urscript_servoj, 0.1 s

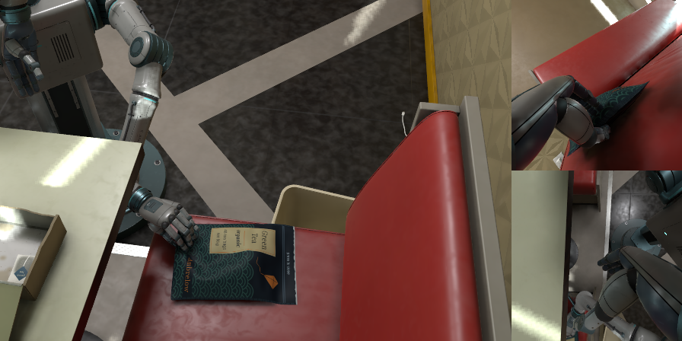R joints 157 36 74 108 83 127 6, 402 -94 811, 79 3 -61, -57 -32 -75, 93, tips 15 -10 122, 21 103 119, 4 105 123, -13 105 119, -28 102 98. L joints 100 3 45 69 2 87 -80, 753 57 488, 67 26 -70, -65 -26 -72, 26, tips 15 -23 122, 21 -63 123, 4 -64 123, -12 -62 120, -27 -76 107. Torso joints 467. Camera 1409 -141 1645, -52 32 -79, 53 85 0
servoj([2.7321, 0.6215, 1.2979, 1.8881, 1.4437, 2.2245, 0.1019]) # right
rq_move(0) # right
set_thumb([0.015, -0.010, 0.122]) # right
set_index([0.021, 0.103, 0.119]) # right
set_middle([0.004, 0.105, 0.123]) # right
set_ring([-0.013, 0.105, 0.119]) # right
set_little([-0.028, 0.102, 0.098]) # right
servoj([1.7414, 0.0462, 0.7928, 1.1986, 0.0269, 1.5111, -1.4002]) # left
rq_move(184) # left
set_thumb([0.015, -0.023, 0.122]) # left
set_index([0.021, -0.063, 0.123]) # left
set_middle([0.004, -0.064, 0.123]) # left
set_ring([-0.012, -0.062, 0.120]) # left
set_little([-0.027, -0.076, 0.107]) # left
set_torso([0.467])

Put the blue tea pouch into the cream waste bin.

servoj([1.7411, 0.0436, 0.7900, 1.2046, 0.0255, 1.5182, -1.3978]) # left
rq_move(208) # left
set_thumb([0.015, -0.029, 0.122]) # left
set_index([0.021, -0.060, 0.122]) # left
set_middle([0.004, -0.060, 0.124]) # left
set_ring([-0.012, -0.056, 0.120]) # left
set_little([-0.027, -0.071, 0.107]) # left
